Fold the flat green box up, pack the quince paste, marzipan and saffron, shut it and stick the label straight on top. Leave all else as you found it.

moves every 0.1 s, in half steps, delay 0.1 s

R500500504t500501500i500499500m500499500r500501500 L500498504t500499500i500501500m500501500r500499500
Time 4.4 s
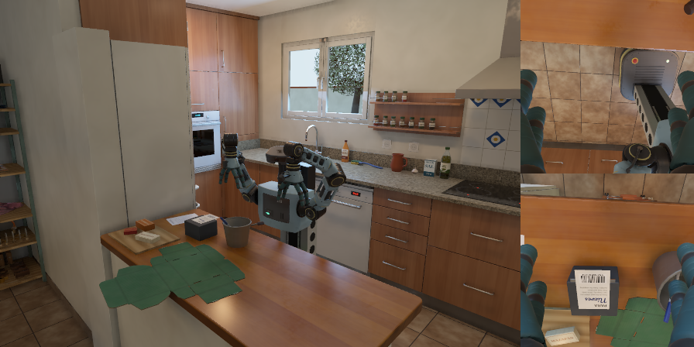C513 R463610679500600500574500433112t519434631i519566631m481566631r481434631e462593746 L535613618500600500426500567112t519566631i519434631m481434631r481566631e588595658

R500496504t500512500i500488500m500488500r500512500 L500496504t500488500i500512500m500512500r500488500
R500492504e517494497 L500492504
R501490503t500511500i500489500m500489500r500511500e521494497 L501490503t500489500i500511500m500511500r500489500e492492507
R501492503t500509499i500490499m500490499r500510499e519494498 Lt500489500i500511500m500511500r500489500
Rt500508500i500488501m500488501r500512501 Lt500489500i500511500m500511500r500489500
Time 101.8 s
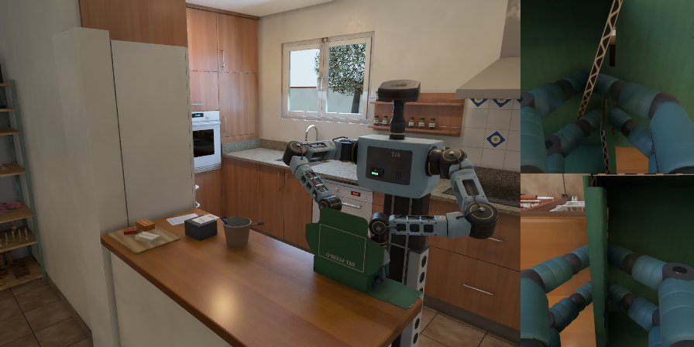C513 R566660573500600500571500429004t519486629i519506627m481506627r481486629e538565630 L602665535500600500569501428000t519493623i519479629m481492628r481508628e675599514

R496496505484500486500t500514494i500485493m500486493
R496498505488500488500t500514494i500483491m500484491r500523488
Rt500514494i500481489m500482490r500523488
R498498504495500496500t500514493i500479487m500480488r500524487
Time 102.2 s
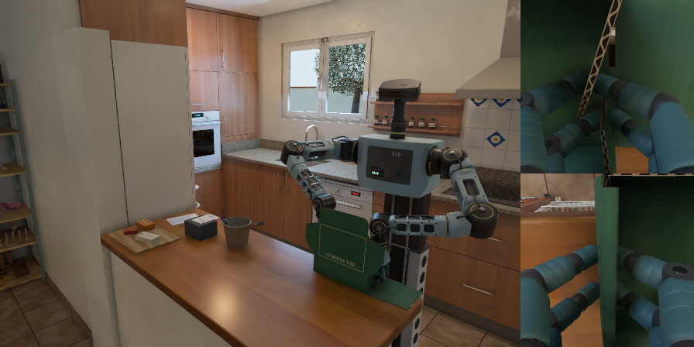C513 R565659573508599492570489429003t519488628i519507628m481507628r481488628e535565637 L602665535499600501569501428000t519493623i519478629m481492628r481507628e674598514

Rt500515493i500478486m500478487r500525486
hold
Rt500516492i500476485m500476486r501526485
Rt500517492i500475484m501475485r501527484
Rt500517491i500474483m501474484r501528483
Rt500518491i500473482m501473483r501529482
Rt500519490i500472480m501472481r501530481
Ri500471480r501531480
hold
Rt500516491i500475483m501475484r501527483
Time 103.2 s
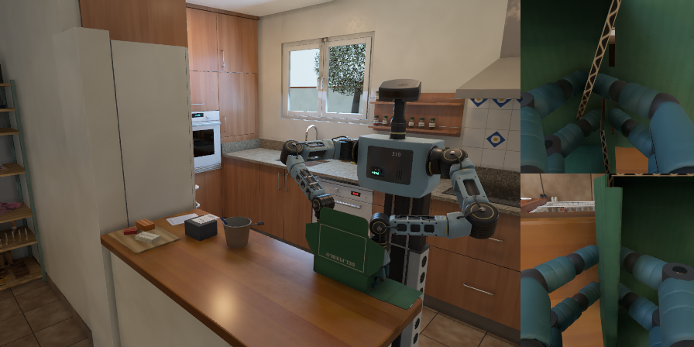C513 R565659573508599491570488430003t519488628i519507628m481508629r481488628e534565638 L602665535499600501569501428000t519493623i519478629m481492628r481507628e674598514

Rt500515493i501477486m501477487r501525486
R499502502505500504500t500513494i501479487m501479488r501523487
R500506500509500509500i501480488m501480489r501522488
R500508500514500513500t500512495m501481489r501521489
R501510498516500514500t500511495i501481489m501482490r501520490
R503512499517500515500m501482490r501520490
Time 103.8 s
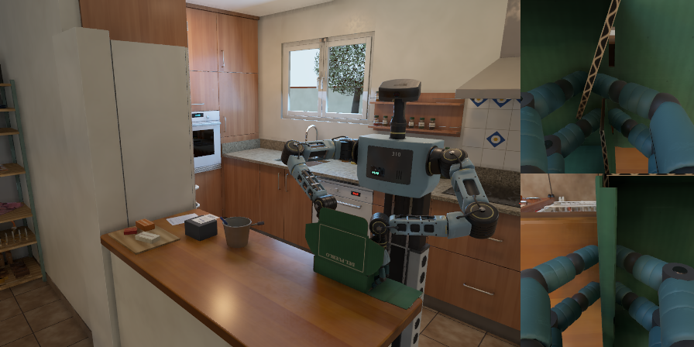C513 R565660573504600496570494429003t519488628i519507628m481508629r481488629e535565635 L602665535499600501569501428000t519493623i519478629m481492628r481507628e674598514

R502516501517500517500i501482490m501483491r501520490
R502518501517500517500i501483491m501484492r501520490
R502522501515500516500
R500522500513500510500m500483490
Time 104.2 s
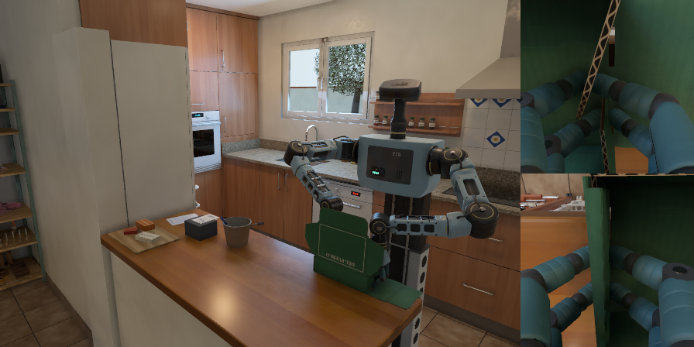C513 R566660573494600505570508429003t519487628i519506627m481506628r481487629e539564627 L602665535499600501569501428000t519493623i519478629m481492628r481507628e674598514

R499520502
hold
hold
hold
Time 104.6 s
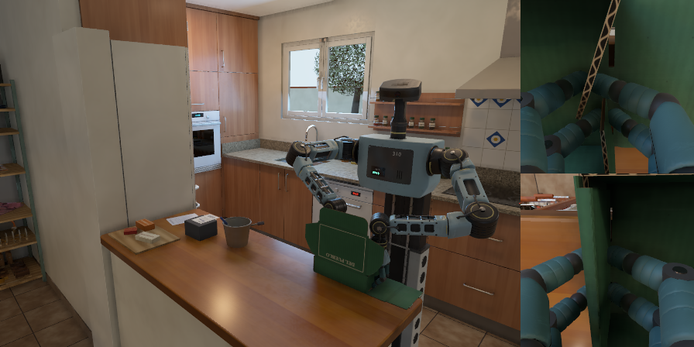C513 R566660573491599508570512429003t519486629i519506627m481506627r481487629e540565625 L602665535499600501569501428000t519493623i519478629m481492628r481507628e674598514

R497516505495500496500t500507498i500492496m500491496r500512495
R495512506492500489500t500501500i500499500m500499500r500501500e487502523
R494508508487500485500t500498500i500502500m500502500r500498500e481500535
R494498508485500484500t500496500i500504500m500504500r500496500e481494542
R495458506t500491500i500512501m500512501r500491500
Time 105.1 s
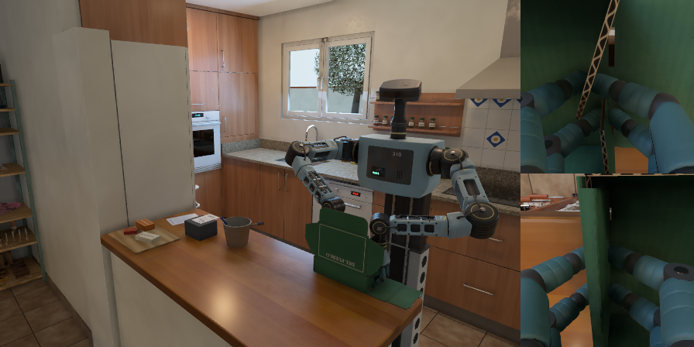C513 R566661573496600504570506429007t519485629i519508627m481508627r481485629e538565629 L602665535499600501569501428000t519493623i519478629m481492628r481507628e674598514

R496420505492500494500t500490501i500517502m500517502r500491501
R498406504t500493502i500518503m500518503r500492502
R499418502i500516503m500515503
R496444505t500499501i500509502m500508502r500497501
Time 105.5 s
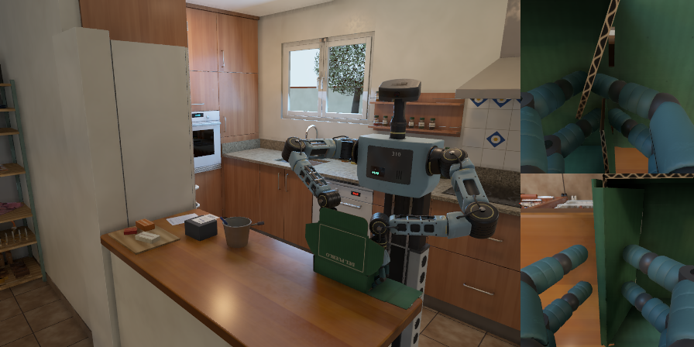C513 R565650574499600500570500429033t519475630i519525630m481525630r481476630e536558635 L602665535499600501569501428000t519493623i519478629m481492628r481507628e674598514

R489464508i500500501m500500501
R479478521t500499500i500496500m500496500
R470488530
R474494528e495488531
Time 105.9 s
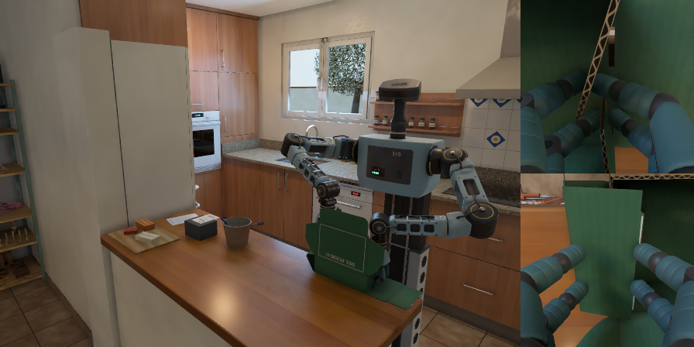C513 R564645575500600500570500429038t519475631i519529631m481529631r481474631e535556638 L602665535499600501569501428000t519493623i519478629m481492628r481507628e674598514

Re498490519
hold
Ri500498500
hold
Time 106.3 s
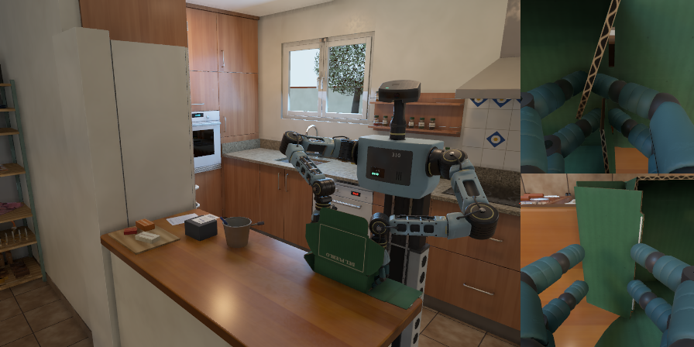C513 R561644578500600500570500429037t519474631i519527631m481526631r481474631e534555642 L602665535500600501569501428000t519493623i519478629m481492628r481507628e674599514

Ri500499500
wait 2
R499502502
R497502501
hold
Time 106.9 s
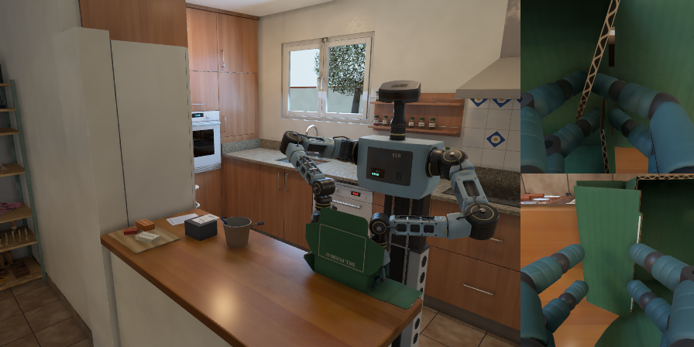C513 R561644578500600500570500429036t519474631i519526631m481526631r481474631e534555642 L602665535500600501569501428000t519493623i519478629m481492628r481507628e674599514

hold
hold
R497492507491498496500t500495500i500505500m500505500r500495500
R491484514479498493500i500506500
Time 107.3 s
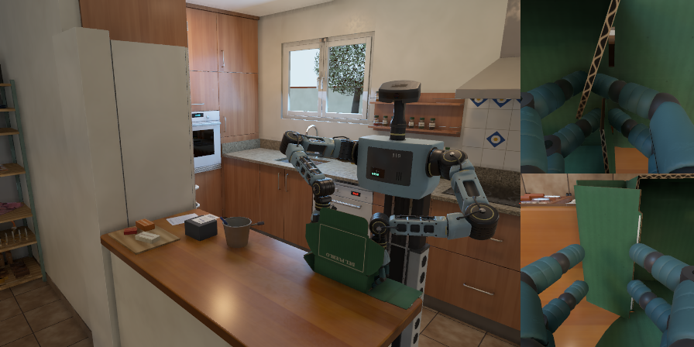C513 R560644578500600499571499429037t519473631i519526631m481527631r481474631e534555642 L602665535500600501569501428000t519493623i519478629m481492628r481507628e674599514

R488474521467498489500r500495500
R486472526458496487500i500503500
R486478529454494485500i500501500
R489490528451492482500
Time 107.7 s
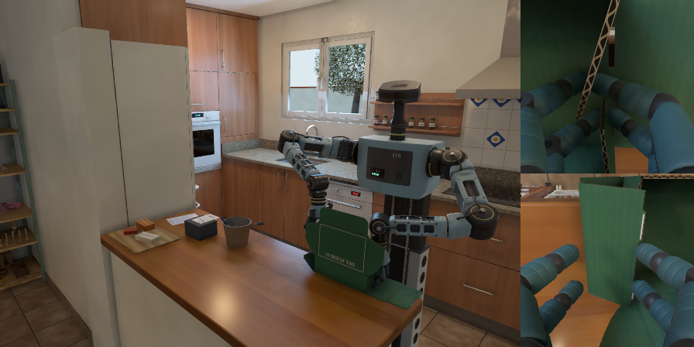C513 R558640581507598480571481433046t519469631i519531631m481531631r481469631e532556659 L602665535500600501569501428000t519493623i519478629m481492628r481507628e674599514

R490500526451492482500
R492508523451490482500
R492510523450490483500
R492512523450488483500
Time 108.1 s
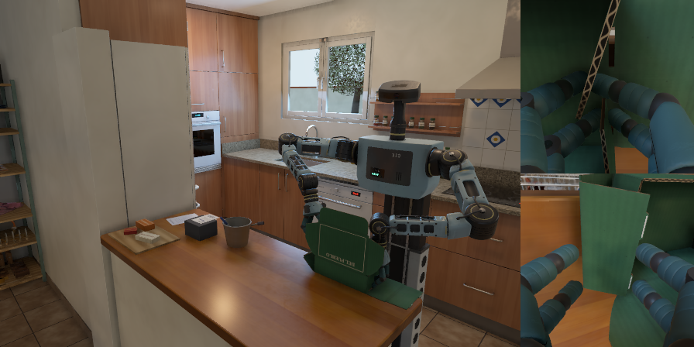C513 R557640584517590459571460442046t519469631i519531631m481531631r481469631e533561674 L602665535500600501569501428000t519493623i519478629m481492628r481507628e674599514

R493512525451490482500
R493514523451490482500
R497520516454490485500
R501528507459488488500
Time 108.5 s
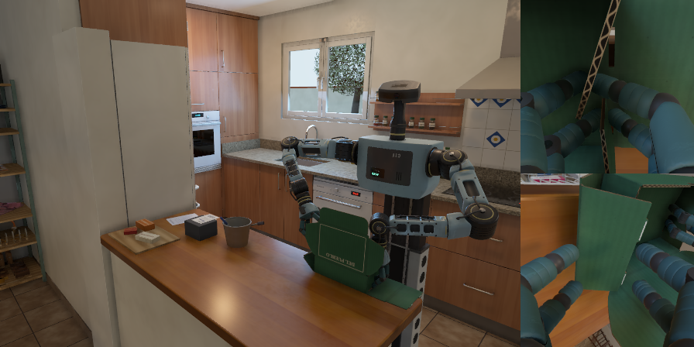C513 R557642588530571437569438462046t519469631i519531631m481531631r481469631e539569691 L602665535500600501569501428000t519493623i519478629m481492628r481507628e674599514

R508530497466490493500
R517528488476492495500
R528520478487498500500
R539514468498500504500
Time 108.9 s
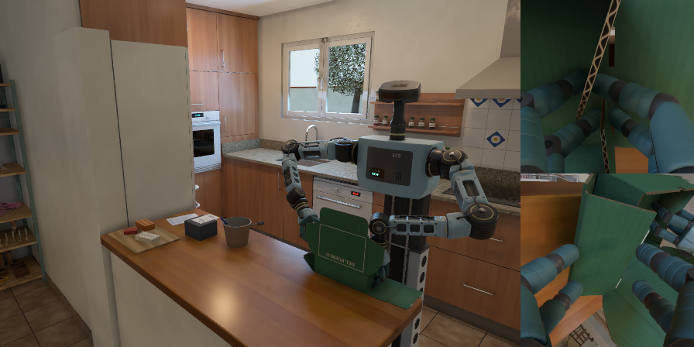C513 R559646586535560428568431475046t519469631i519531631m481531631r481469631e539573691 L602665535500600501569501428000t519493623i519478629m481492628r481507628e674599514

R544508463506504507500
R547506465507502508500e472476443
R554508464510504507500e479500450
R553506463514506513500t500499501e490530464
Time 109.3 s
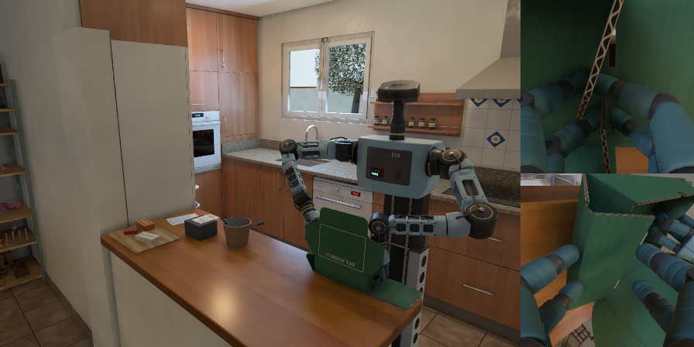C513 R566647581532564430570434472046t518469631i519531631m481531631r481469631e536570682 L601665535500600500569500428000t519493623i519478629m481492628r481508629e674599514

R545504466517512517500
R526502472512514517500
Rr500501500
hold
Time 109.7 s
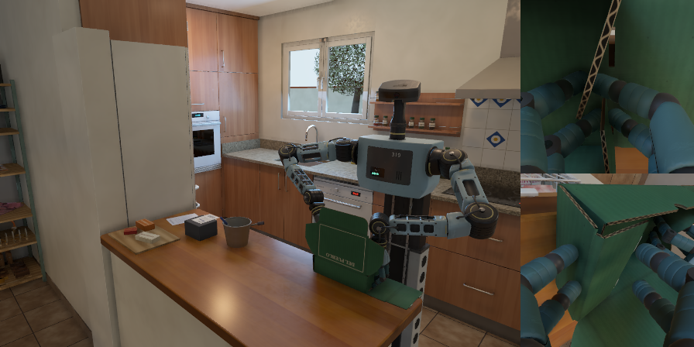C513 R571648577523571434573442464047t518468631i519531631m481531631r481468631e535576679 L601665535500600500569501428000t519493623i519478629m481492628r481507628e674599514

Rt500501500r500502500
hold
hold
R502506496509504509500i500495500m500495500r500501500
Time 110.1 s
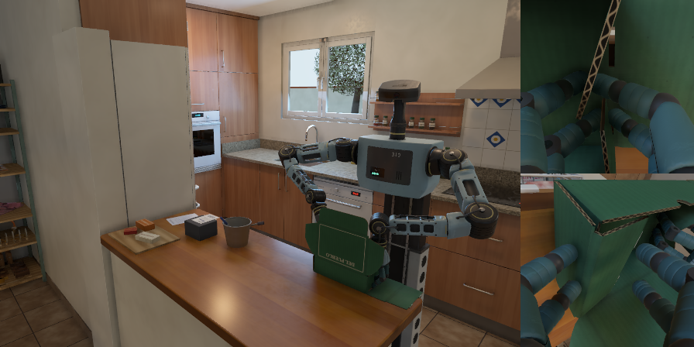C513 R571648577522571433573443463047t518468631i519531631m481531631r481468631e535577679 L601665535500600500569501428000t519493623i519478629m481492628r481507629e674599514

R501512494519510520500
R500516491529516529500i500495500m500495500r500499500
R498520490531520532500i500495500m500495500 L502512501
R497522492533522533500t500506499i500492498m500492498r500509499
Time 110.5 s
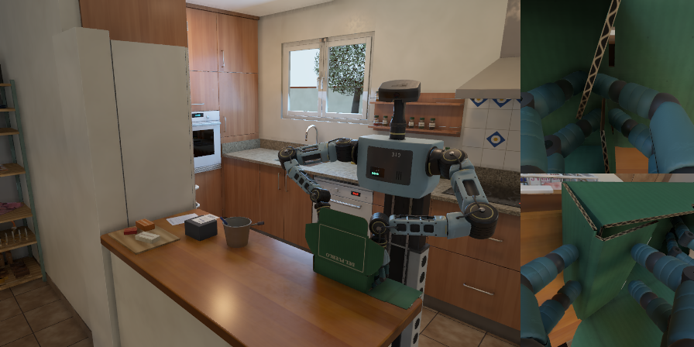C513 R571650576509581441576457452041t518469631i519527631m481526631r481467631e534579672 L601665535500600501569501428000t519493623i519478629m481492628r481507628e674599514

R498524495533522533500t500507499i500492498m500492498r500510499
R498524495535522534500t500507499i500492498m500492498r500511499
R501526494535522534500t500506499i500492499m500493499r500509499
R503526493533522533500t500506499i500491498m500493498r500509498
